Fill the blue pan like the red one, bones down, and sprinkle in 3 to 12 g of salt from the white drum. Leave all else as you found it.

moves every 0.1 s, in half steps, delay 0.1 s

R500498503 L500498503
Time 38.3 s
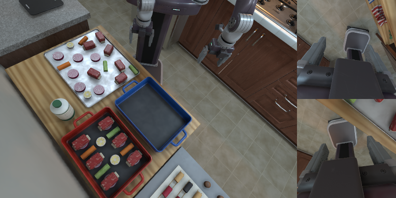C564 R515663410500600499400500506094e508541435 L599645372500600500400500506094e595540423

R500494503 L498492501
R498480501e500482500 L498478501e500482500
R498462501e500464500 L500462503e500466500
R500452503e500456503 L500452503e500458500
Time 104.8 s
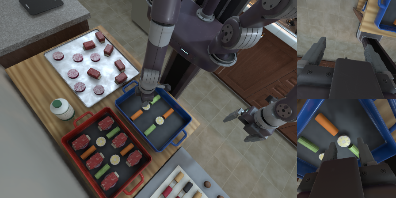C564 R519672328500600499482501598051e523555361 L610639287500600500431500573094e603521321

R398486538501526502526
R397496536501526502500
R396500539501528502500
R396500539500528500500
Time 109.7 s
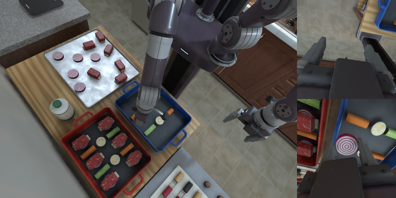C564 R521670301500600494530506595053e523564356 L610639287500600500431500573094e603521321

R582512435494500499500
R572532443
R558550454
R537566472
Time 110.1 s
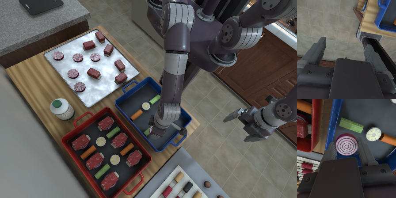C564 R538675288500600492530507595053e533577351 L610639287500600500431500573094e603521321

R517570489
R506554498
R500536500
R498520501
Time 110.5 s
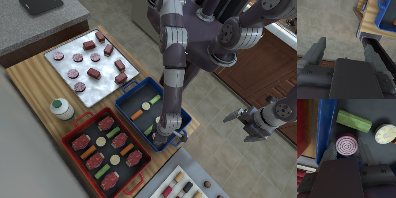C564 R542688286500600492530507595053e536596351 L610639287500600500431500573094e603521321

R500510503497500500500
R500504503
R500504503
hold
hold
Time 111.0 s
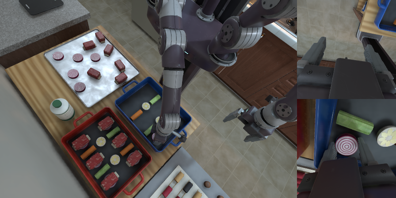C564 R542690286501600491530508595053e536599351 L610639287500600500431500573094e603521321

R500498503
hold
hold
hold
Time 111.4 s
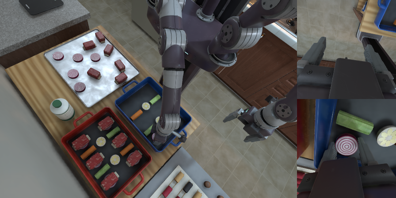C564 R542690285501600491530508595053e536598351 L610639287500600500431500573094e603521321

R500498503500500500510
hold
hold
R500490503
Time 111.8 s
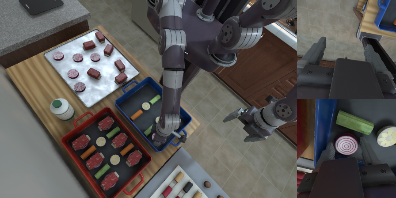C564 R541690285501600491530508595063e536599351 L610639287500600500431500573094e603521321

R500480503
R498456507
R496430511
R483424528
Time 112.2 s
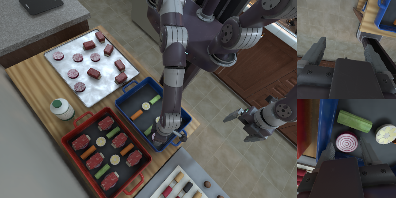C564 R541685286501600491530508595063e536593351 L610639287500600500431500573094e603521321

R465432549
R451452568
R442472582503500500514
R437486588
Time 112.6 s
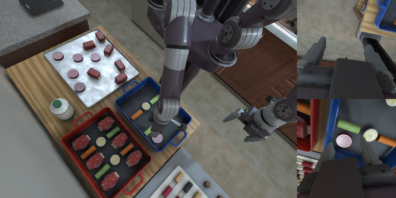C564 R534671294501600490530509595063e532570353 L610639287500600500431500573094e603521321

R435494590504500499500
R437498588
R436500591
R438500590504498502500
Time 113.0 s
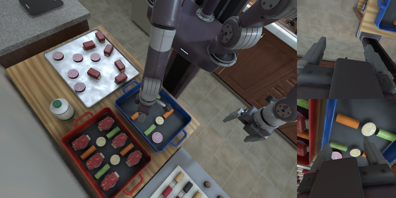C564 R520670313501600492530508595077e523558360 L610639287500600500431500573094e603521321

R437498588506498501500
R435498590
R435498590
R437498588504500502500
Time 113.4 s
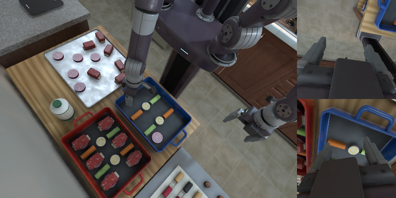C564 R505670331501600493529506595077e513551366 L610639287500600500431500573094e603521321

R437500588
R435500590504500499500
R437500588
R435500590504500502500
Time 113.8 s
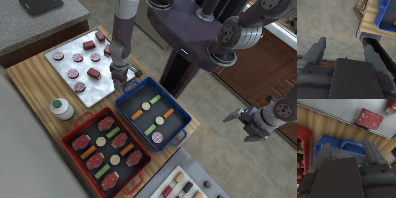C564 R490670349501600495529504596077e501548375 L610639287500600500431500573094e603521321

R435498590504500502500
R437498588
R437500588503500500500
R435500590504500502500
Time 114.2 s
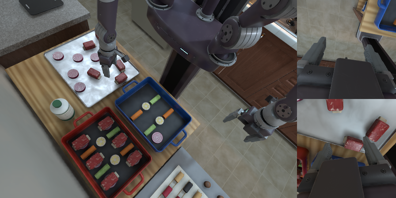C564 R476670368501600497529503596077e490546386 L610639287500600500431500573094e603521321

R437500588504500502500
R437504588
R435510587503500500500
R444524578
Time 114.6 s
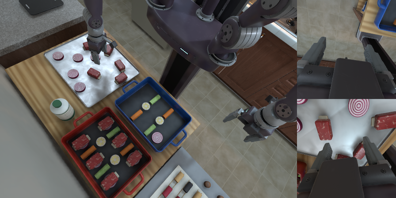C564 R461670386500600498529502596077e479547399 L610639287500600500431500573094e603521321

R452538566
R470542543
R486534521
R496520508
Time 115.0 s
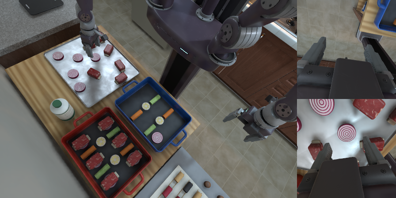C564 R450677399501600499529501596077e470554408 L610639287500600500431500573094e603521321

R500506503501500502500
R501500502
hold
hold
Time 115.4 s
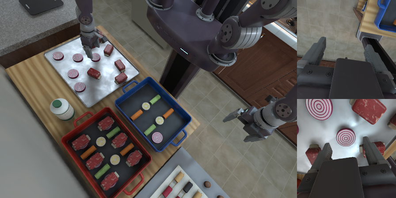C564 R450680400500600500529500596077e469556408 L610639287500600500431500573094e603521321

hold
R502510499
R502524496
R502536496
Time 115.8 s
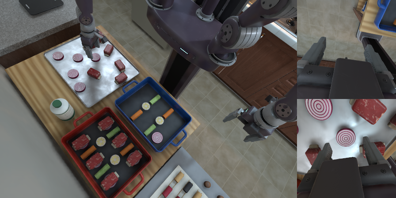C564 R450681400500600500529500596077e468557407 L610639287500600500431500573094e603521321

R502542499
R501536502
R501522502
R502508503
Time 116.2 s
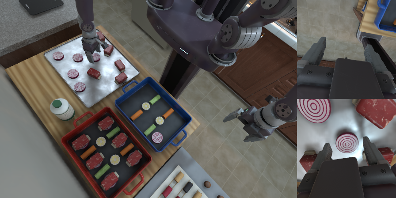C564 R450690399500600500529500596077e466565406 L610639287500600500431500573094e603521321

R502502503
hold
R501498502500500500473
hold
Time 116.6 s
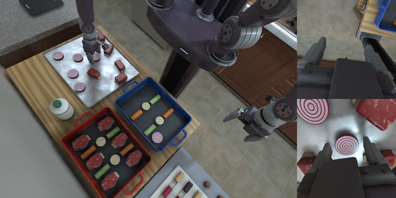C564 R450691399500600500529500596077e466566406 L610639287500600500431500573094e603521321

hold
hold
hold
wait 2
R501486502
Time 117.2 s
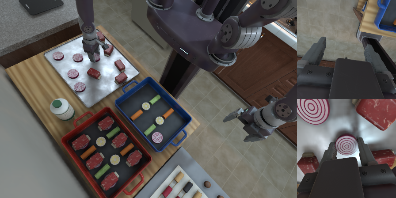C564 R450691399500600500529500596052e466566406 L610639287500600500431500573094e603521321

R501468502
R504444499
R511426494
R529426478
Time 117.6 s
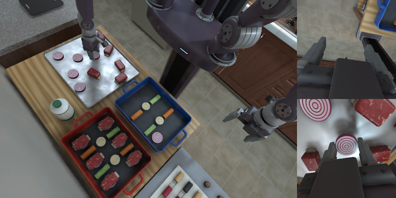C564 R450684399500600500529500596052e468560406 L610639287500600500431500573094e603521321

R548438461
R564458446
R576478437
R582490435
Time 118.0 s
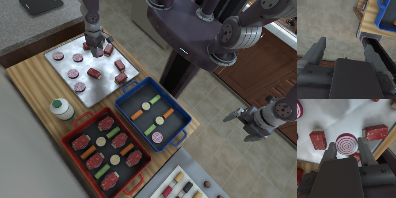C564 R460671391499600500529500596052e478547401 L610639287500600500431500573094e603521321

R583496434
R583500434500500500500
R583500434
R583500434
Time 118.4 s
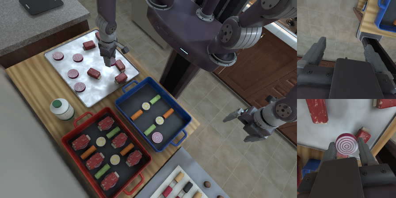C564 R478670377499600501529500596052e490545388 L610639287500600500431500573094e603521321

R583500434
R583500434
R583498434
R583500434
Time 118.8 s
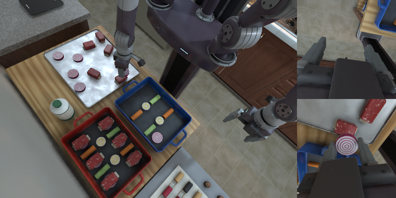C564 R496670362499600501529500596052e504545378 L610639287500600500431500573094e603521321

R585500433
R582500433
R582500433
R582500433
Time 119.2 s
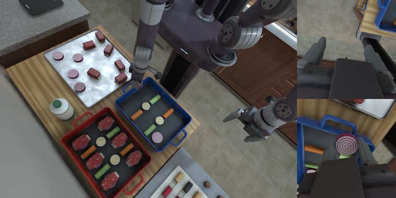C564 R515670348499600501529500596052e519547370 L610639287500600500431500573094e603521321

R583498431
R583498434
R583500434
R583500431
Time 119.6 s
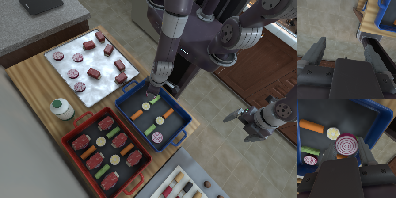C564 R533670333500600501529500596052e532551365 L610639287500600500431500573094e603521321

R583500431
R582504433
R580514437
R570532444497500500500
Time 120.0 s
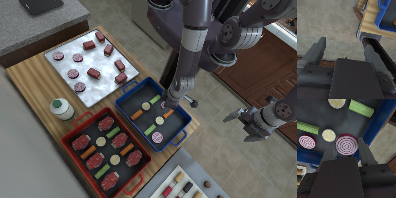C564 R552670318500600501529499596052e544559360 L610639287500600500431500573094e603521321

R558550454
R538566471
R519572488
R506556498
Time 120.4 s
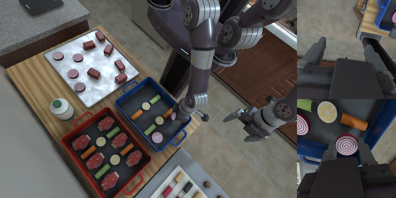C564 R564681309499600501529499596052e551575356 L610639287500600500431500573094e603521321

R501536502
R501520502
R501510502
R501504502
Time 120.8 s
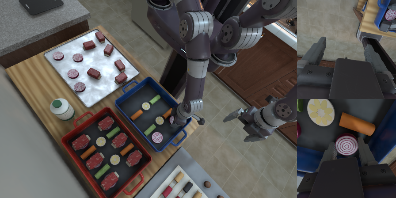C564 R565690308500600500529500596053e552583355 L610639287500600500431500573094e603521321

hold
hold
R500498503500500500500
hold
hold
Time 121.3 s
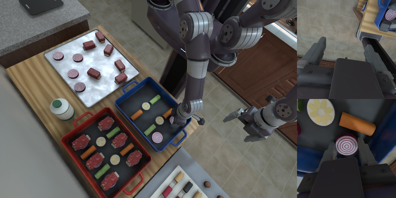C564 R565690308500600500529500596052e552584355 L610639287500600500431500573094e603521321

hold
R500498503500500500511
hold
hold
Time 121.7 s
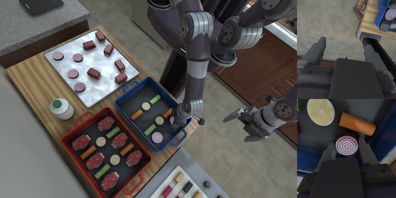C564 R565690308500600500529500596064e552583355 L610639287500600500431500573094e603521321

hold
hold
R500490503
R500478503
R495454504
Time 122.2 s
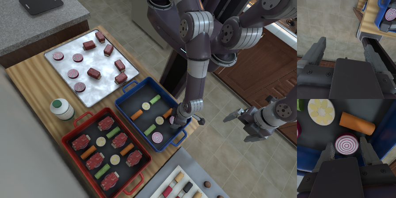C564 R565689308500600500529500596063e552583355 L610639287500600500431500573094e603521321

R490428507
R473424521500502500500
R449432536
R429454552
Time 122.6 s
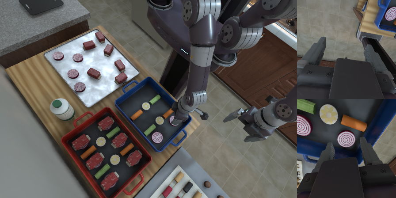C564 R561675311500600500530500595063e550570357 L610639287500600500431500573094e603521321

R415476560501500502513
R408488565
R408496565
R408498565
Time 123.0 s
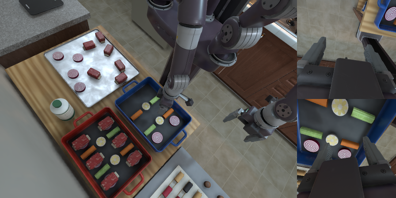C564 R542670323500600499530501595076e539556362 L610639287500600500431500573094e603521321

R408498565
R408498565502500499500
R408500565
R407500563
